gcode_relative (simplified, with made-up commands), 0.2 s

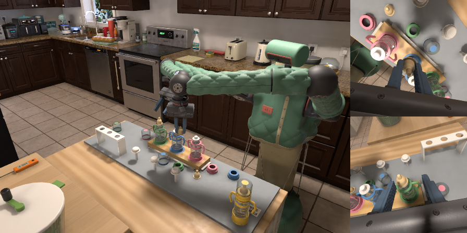R 705 -391 195, 82 -1 -58, -1 -100 0, 53. L 779 -209 180, 0 0 -100, 49 -87 0, 22. Base. Camera 1521 376 721, -69 -57 -45, -63 78 -1

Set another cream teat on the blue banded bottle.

T1 G91 G1 X-5.8 Y-3.5 Z-3.2 A-0.1 B-7.3 C0.0 S52.9
T2 G91 G1 X-18.3 Y-26.9 Z7.4 A0.0 B0.0 C0.0 S17.0
